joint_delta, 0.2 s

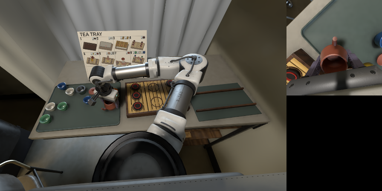R joints 39 94 -98 127 -92 81 109, 593 157 43, 0 0 -100, 37 93 1, 71. Torso joints 625. Base. Camera 242 -5 606, 58 -4 -82, -6 -100 0

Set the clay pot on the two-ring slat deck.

R500501503501502502595494 B500500500
